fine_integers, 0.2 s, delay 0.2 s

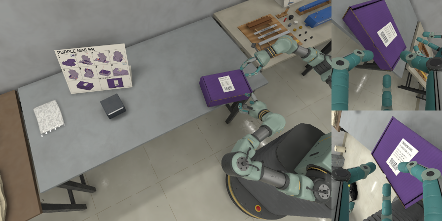R 650 -117 1011, 30 71 -64, -26 -59 -77, 47, tips 0 -31 147, 27 16 147, -27 16 147. L 505 44 1014, 72 -39 -57, 51 -27 82, 55, tips 0 36 146, 31 -18 146, -31 -18 146. Base. Camera 412 723 1978, 32 -29 -90, -66 -75 0
64984,-11670,101088,-22287,4615,-2125,4668,0,-3102,14686,2732,1568,14667,-2722,1587,14688,50527,4393,101423,19278,11547,5987,5545,0,3572,14634,3091,-1771,14644,-3123,-1755,14627,0,0,0

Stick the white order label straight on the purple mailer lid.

67202,-7823,94338,-22290,4617,-2114,4675,0,-3075,14681,2687,1613,14669,-2725,1557,14696,50538,4394,101407,19279,11547,5987,5561,0,3580,14632,3066,-1770,14644,-3185,-1794,14637,9,8,1
